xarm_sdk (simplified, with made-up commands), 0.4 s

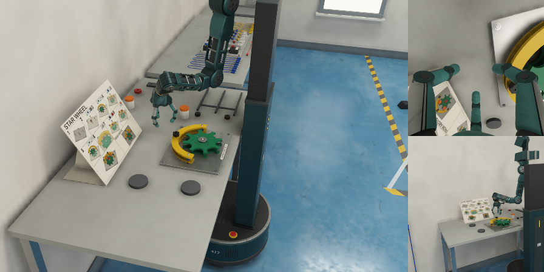R 301 220 92, -1 0 -100, -75 66 1, 71, tips 0 -44 152, 38 22 152, -38 22 152. Base. Camera -290 1673 1053, 21 -80 -56, -96 -27 2
arm.set_servo_cartesian([301.4, 219.9, 91.9, 179.7, -0.1, -131.1])
arm.set_gripper_position(411)
arm.move_thumb(0.0, -44.2, 152.4)
arm.move_index(38.2, 22.1, 152.5)
arm.move_middle(-37.9, 21.9, 152.1)
base.move(0.0, 0.0, 0.0)

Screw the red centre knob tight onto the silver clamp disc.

arm.set_servo_cartesian([357.1, 157.5, 91.6, 180.0, -0.4, -133.8])
arm.set_gripper_position(413)
arm.move_thumb(0.0, -44.3, 152.4)
arm.move_index(39.0, 22.3, 152.5)
arm.move_middle(-37.8, 22.2, 152.0)
base.move(-0.2, 0.0, 0.0)
